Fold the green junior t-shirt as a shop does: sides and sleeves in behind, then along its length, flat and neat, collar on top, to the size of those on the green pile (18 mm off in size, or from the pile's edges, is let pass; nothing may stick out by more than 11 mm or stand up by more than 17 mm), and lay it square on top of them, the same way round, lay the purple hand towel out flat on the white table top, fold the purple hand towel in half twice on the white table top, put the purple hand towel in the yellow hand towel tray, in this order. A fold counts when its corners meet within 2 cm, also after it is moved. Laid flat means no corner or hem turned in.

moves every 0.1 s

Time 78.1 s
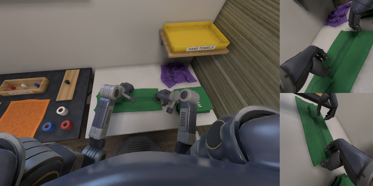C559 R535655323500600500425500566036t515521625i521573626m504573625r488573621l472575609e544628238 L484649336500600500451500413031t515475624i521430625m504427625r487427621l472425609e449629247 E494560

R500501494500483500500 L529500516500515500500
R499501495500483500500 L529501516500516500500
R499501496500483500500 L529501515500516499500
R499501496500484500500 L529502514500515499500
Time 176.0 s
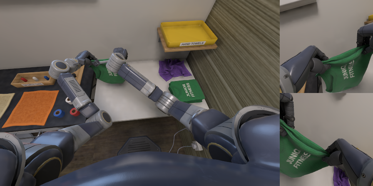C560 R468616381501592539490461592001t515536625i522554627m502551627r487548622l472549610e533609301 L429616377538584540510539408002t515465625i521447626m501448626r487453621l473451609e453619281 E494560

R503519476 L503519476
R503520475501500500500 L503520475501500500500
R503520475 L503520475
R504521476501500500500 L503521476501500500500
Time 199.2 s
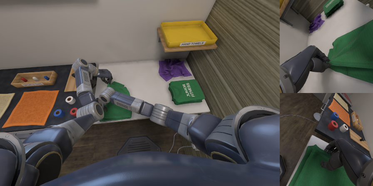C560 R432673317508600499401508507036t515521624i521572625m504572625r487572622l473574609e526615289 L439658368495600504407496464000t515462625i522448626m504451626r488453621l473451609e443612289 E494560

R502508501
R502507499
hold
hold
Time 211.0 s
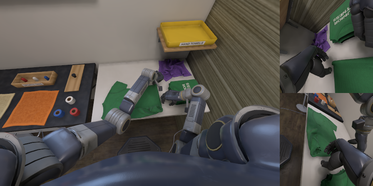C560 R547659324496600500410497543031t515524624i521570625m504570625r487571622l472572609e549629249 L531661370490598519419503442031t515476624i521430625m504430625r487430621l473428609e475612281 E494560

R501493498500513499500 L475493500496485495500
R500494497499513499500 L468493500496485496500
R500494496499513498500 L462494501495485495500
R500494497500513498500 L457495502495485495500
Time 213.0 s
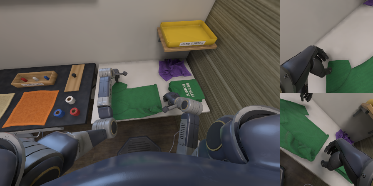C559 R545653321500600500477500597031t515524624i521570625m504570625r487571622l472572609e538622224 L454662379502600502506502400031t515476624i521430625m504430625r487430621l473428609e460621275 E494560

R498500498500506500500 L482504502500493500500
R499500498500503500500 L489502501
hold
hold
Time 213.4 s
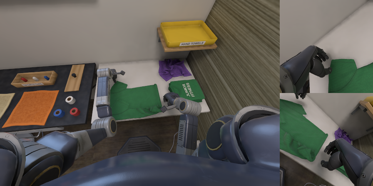C559 R545653320500600500481500598031t515524624i521570625m504570625r487571622l472572609e537621222 L450663379502600502511501401031t515476624i521430625m504430625r487430621l473428609e459621276 E494560

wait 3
R500500499
hold
hold
R497500499499501500500t500497500i500503500m500503500r500503500l500503500 L497500493t500504500i500496500m500495500r500495500l500495500
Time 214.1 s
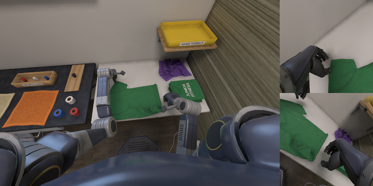C559 R545653320500600500481500598031t515524624i521570625m504570625r487571622l472572609e537621222 L450663379502600502511501401031t515476624i521430625m504430625r487430621l473428609e459621275 E494560

R492500500498501499500 L495501488500501500500t500513500i500487500m500487500r500487500l500487500
R489501501498501499500 L494501484t500515500i500485500m500485500r500486500
R489501502498501500500 L494501483500501501500r500489500l501492500
R488502503497502500500 L493503481499502501500
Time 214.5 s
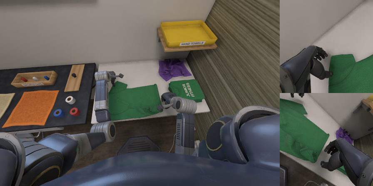C559 R541653321500600497483503598037t515521624i521573625m504573625r487574622l472575609e538622223 L448664373501600502509502400059t515490625i521415625m504416625r487416622l473415609e458623270 E494560

R487504502496502500500 L493503479499502500500l500497500
R487505502496502499500 L493503477500502500500
R487505502497502499500 L493503475500503500500
R488506502497502500500 L493503474499503500500
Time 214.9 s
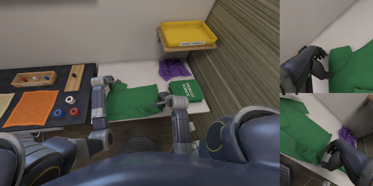C559 R535656322501600491486509599037t515521624i521573625m504573625r487574622l472575609e541624227 L445665364501600501505501400063t515492624i521414625m504414625r487414622l473412609e455627261 E494560

R489507502496501500500 L493503473499502501500
R489508502496501499500 L494503473500502501500
R491509502496502499500 L496503471500503500500
R492509501495502500500 L496502468499503500500
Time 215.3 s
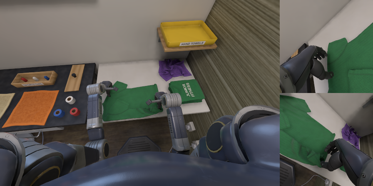C559 R531659323502599485489515598037t515521624i521573625m504573625r487574622l472575609e545626232 L442667352500600501502501400063t515492624i521414625m504414625r487414622l473412609e451629250 E494560

R493510501495502500500 L496502466499503500500
R495512501495501499500 L497502465500503500500
R496513501495500499500 L498502466500503500500
R497513500496500500500 L498503472500503500500
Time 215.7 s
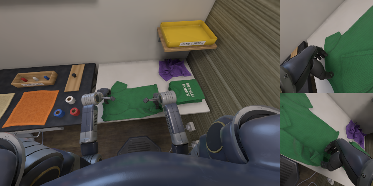C559 R528665324503597477491523597037t515521624i521573625m504573625r487574622l472575609e547628237 L441668337500600500497500400063t515492624i521414625m504414625r487414622l473412609e446629235 E494560

R499513500497500500500 L499503478500503500500
R500512500 L499504486
R500511499 L500507492499502500500
R500510499 L500512496
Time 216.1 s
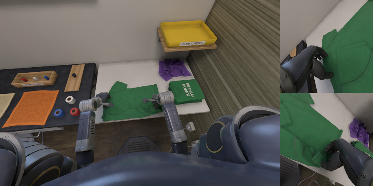C559 R528670324503597474491526596037t515521624i521573625m504573625r487574622l472575609e548628238 L440670330499600500493500400063t515492624i521414625m504414625r487414622l473412609e444628228 E494560

R500510499 L500516498
R500508499 L500518498
R501507499 L500516499
L500509499
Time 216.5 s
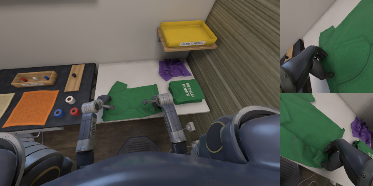C559 R528674324503597474491526596037t515521624i521573625m504573625r487574622l472575609e547628237 L440677330500600499493499400063t515492624i521414625m504414625r487414622l473412609e444628227 E494560

hold
hold
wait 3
R500499500
hold
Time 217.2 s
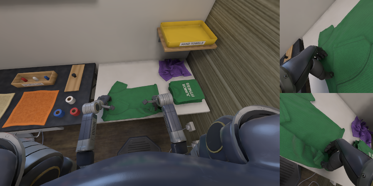C559 R528674324503597474491526596037t515521624i521573625m504573625r487574622l472575609e547628237 L440678330500600500493500400063t515492624i521414625m504414625r487414622l473412609e444628227 E494560

hold
hold
Rt500506500i500495500m500496500r500494500l500494500 L501501499
R501500498 L501502499
Ri500495500m500496500r500494500
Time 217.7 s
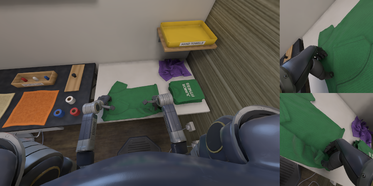C559 R528674324503597474491526596028t515526624i521569625m504569625r487568622l472570609e547628237 L440678330500600500493500400063t515492624i521414625m504414625r487414622l473412609e444628227 E494560

Rt500504500i500495500m500496500r500494500l500495500 L500501499
R500499499t500504500i500495500m500496500r500494500l500495500
R500499498t500504500i500495500m500496500r500494499l500495500
Rt500504500i500495500m500496500r500494499l500495500 Lm500500501
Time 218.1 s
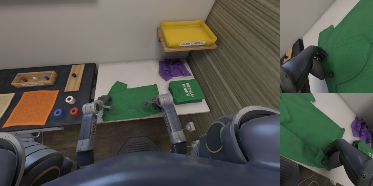C559 R528674323503597474491526596019t515530624i521563625m504565625r487561622l472564609e547628237 L440679330500600500493500400063t515492624i521414625m504415625r487414622l473412609e444628227 E494560

R500500498t500504500i500495500m500496500r500494500l500495500 Li501500501
Rt500504500i500495500m500496500l500495500
Rt500504500i500494500m500496500r500495500l500495500
R501499498t500505500i500494500m500496500r500494500l500495500
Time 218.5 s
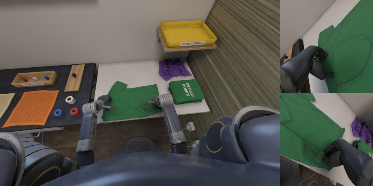C559 R528674323503597474491526596009t515534624i521556626m504560625r487555622l472558609e547628236 L440678330500600500493500400062t515492624i521415626m504415625r487414622l473412609e444628227 E494560

Rt500505500i500494500m500495500r500494500l500495500
Rt500505500i500494499m500495500r500494500l501495500
R500500499t500505500i500494499m500495500r500495500l501495500 Li500500499
Rt500506500i500494499m500495500l500495500
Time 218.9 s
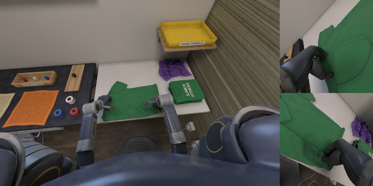C559 R528674323503597474491526596001t515538625i521552626m504555626r487548622l473552609e547627236 L440678330500600500493500400062t515492624i521415625m504415625r487414622l473412609e444628227 E494560

Rt500507500m500495500l500496500
Rt500506499m500494499 Lm500499500
Rt500504498i500497499m500494499
Rt501514495i499493497m500497498
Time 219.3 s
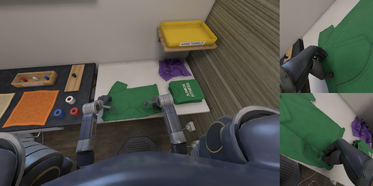C559 R528674323503597474491526596000t515537626i522551626m504550626r487547622l472549609e547627236 L440678330500600500493500400062t515492624i521415625m504415625r487414622l473412609e444628227 E494560

Rt503532487i498484493m501494496
Rt506546475i497476488m501490493
Rt507548471i497473486m501488493
R500499499 Li500500501
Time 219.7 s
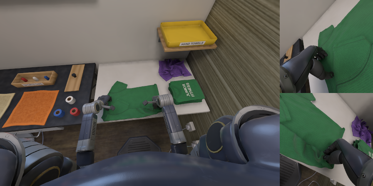C559 R528674323503597474491526596000t515544624i522553626m504550625r487547622l472549609e547627236 L440678330500600500493500400062t515492624i521415625m504415625r487414622l473412609e444628227 E494560

R501497500t507543472 L498501499m499498501
R501496500 L496501499
R502495501 L495501499
R502495501 L494501499m500499500
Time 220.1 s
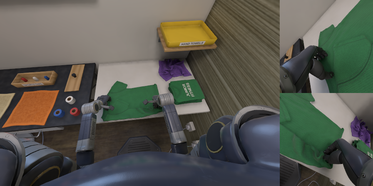C559 R529673323503597474491526596000t515544624i522553626m505551625r487547622l472549609e547628236 L439678330500600500493500400063t515492624i521414626m504414626r487414622l473412609e444628227 E494560

R502495501 L493501499
R503495501 L493501499
R503495501 L492501499t500499500i500498499r500502500l500502500
R503496501 L492501499t500494500i500501500m500502500r500504500l500504500
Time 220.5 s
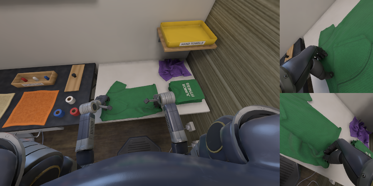C559 R530671324503597474491526596000t515544624i522553626m505551625r487547622l472549609e547628237 L436678330500600500493500400063t515492624i521413625m504413625r487415622l473413610e444628228 E494560

R504498502 L492501499t500489500i500504500m500503500
R504499502 L492501499t500488499i500505500m500504500r500503500l500503500
R504499501 L491501498t500493500m500504500r500504500l500503500
R504500501 L491501498i500504500m500505500r500505500l500505500
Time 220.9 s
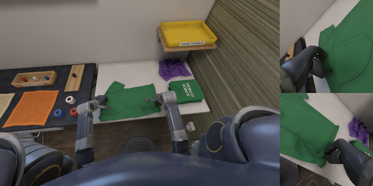C559 R531670325503597474490526596000t515544624i522553626m505551625r487547622l472549609e547628238 L433678330500600500493500400047t515480624i521418625m504418625r487420622l473418609e445628229 E494560

R504501502 L491501499r500506500l500505500
R504502502 L492501499i500503500m500504500r500505500l500505500
R504502502 L493501499m500503500r500504500l500504500
R504502502 L493501499i500502500r500503500
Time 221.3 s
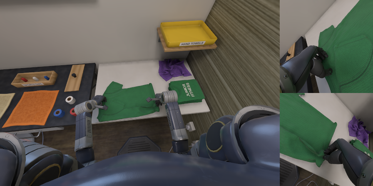C559 R533671326503597474491526596000t515544624i522553626m505551625r487547622l472549609e547628239 L430678330500600500493500400044t515480625i521421625m504422625r487426622l473424609e446629230 E494560

R504502501 L493501499m500502500l500502500
R503503501 L494501499r500502500l500502500
R503503501 L495501498i499501500m500502500r500502500
R502502500 L496501498
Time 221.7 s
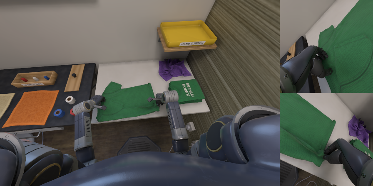C559 R535673327503597474491526596000t515544624i522553626m505551625r487547622l472549609e548628240 L428678330500600500493500400042t515480625i521422625m504424625r487428622l472426609e446629231 E494560

Ll500501500
R500500499 Li500501500r500501500
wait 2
R502500500 L499501499
R504501500
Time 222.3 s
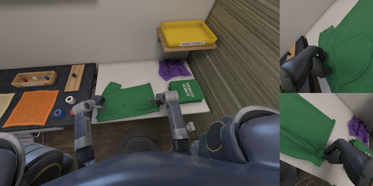C559 R535673327503597474491526596000t515544624i522553626m505551625r487547622l472549609e547628240 L427678330500600500493500400042t515480625i521422625m504424625r487429622l472427609e446629231 E494560

R505503500 Li500501500l500501500
R505503500
R506503500
R506503501 Lm500501500
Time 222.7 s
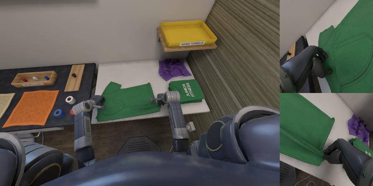C559 R538674328503597474490526596000t515544624i522553626m505551625r487547622l472549609e547628240 L427678330500600500493500400042t515480625i521422625m504425625r487429622l472428609e446629231 E494560

R505503500
R504502500
Lt500499500
R501499500
hold
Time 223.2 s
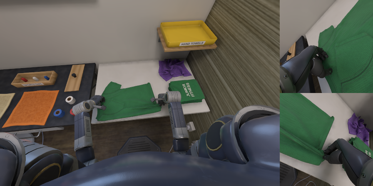C559 R539675328503597474491526596000t515544624i522553626m505551625r487547622l472549609e547628240 L427678330500600500493500400041t515480625i521423625m504425625r487429622l472428609e446629231 E494560

Li500501500
R500500499
Rt507542473i496472486m500488493l500501500 Lr500501500
R500500500501500500500t504529483i497482491m499496496r500506500l498506501 L499500499
Rt502501497i499503499m500510500r500513501l498515501
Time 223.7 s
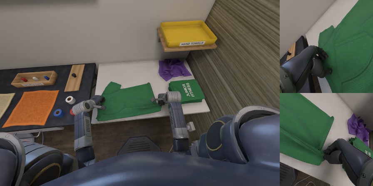C559 R539675329503597475491525596000t515546624i524553626m502551624r487550622l471552610e547628240 L427678330500600500493500400040t515480625i521423625m504425625r487430621l472428609e447629231 E494560

R501499501502500500500t501478501i499517500m501520502r500522500l499521501
R501499502503500500500t500474501i497519499m501521501r500516500l501516500 Li500501500
R501499502503500500500t500474501i498518498r501509499l501509499
R502499502504500501500t500490500i499507499m501505500r500506499l502506499
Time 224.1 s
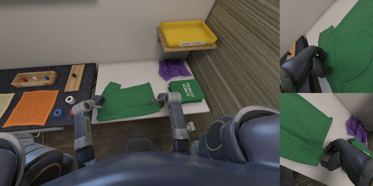C559 R540675330502598479490521597037t515520624i521573625m504573625r488568622l471571610e546628239 L427678330500600500493500400040t515479625i521423625m504425625r488430621l472428609e447629231 E494560

R502500502504500501500t500499500i500501500 L500500499
R501500502503500500500 Lm500501500l500501500
R501500502503500500500
R501499501503500500500
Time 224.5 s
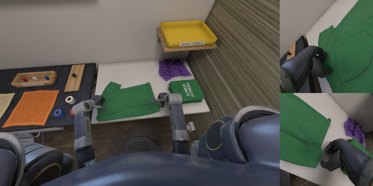C559 R540675331502599484490517598036t515521624i521572625m504572626r487572621l473574609e545628237 L427678330500600500493500400040t515479625i521423625m504426625r488430621l472428609e447629231 E494560

R501499501503500500500
R501499502
R501496503503497501500
R501492505505495501500
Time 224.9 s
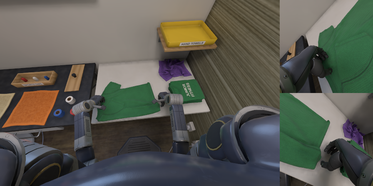C559 R541674333502599488487512598036t515521624i521572625m504572626r487572621l473574609e545627236 L427678330500600500493500400040t515479625i521423625m504426625r488430621l472428609e447629231 E494560

R501490506506494501500
R501490507506492501500
R501490508506491501500
R500491509506491501500
